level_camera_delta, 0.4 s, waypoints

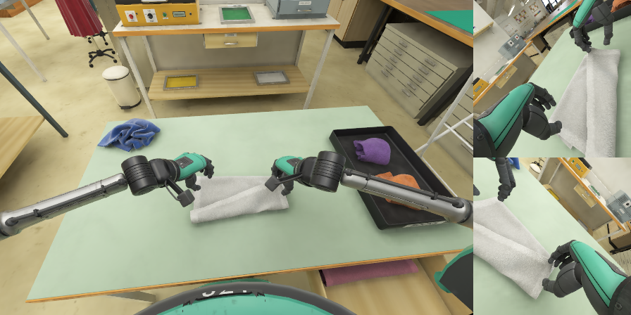R 133 508 301, 1 100 -4, -27 4 96, 33, tips 15 23 124, 21 71 125, 4 71 125, -12 71 121, -27 73 109. L -98 508 316, 12 99 11, -57 16 -81, 33, tips 15 -23 124, 21 -71 125, 4 -71 125, -13 -71 121, -28 -73 109. Base. Head -6 49. Camera 1379, 0 78 62, 100 0 0

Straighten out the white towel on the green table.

R496507530500508500499t500499500i500500500m500499499l500500500 L501510523492473507501t500500500i500500500m500500500r500500500l500500500 B500500500 E500500
